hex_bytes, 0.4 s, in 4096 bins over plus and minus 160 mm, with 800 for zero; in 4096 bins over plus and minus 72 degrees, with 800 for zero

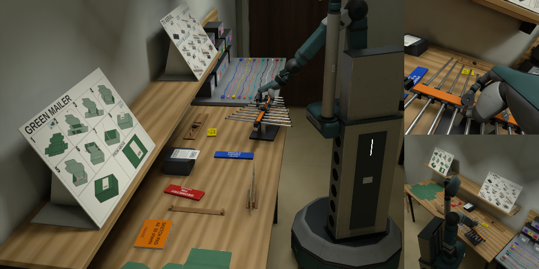R 235 872 1964, -19 92 -34, -88 0 48, 12, tips 15 28 124, 18 66 126, 6 44 63. Base. Camera 1025, -3 45 89, 100 7 0

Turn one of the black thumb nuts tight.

800800800800800800C7C80D7B28017E88537F58007FA855800800800
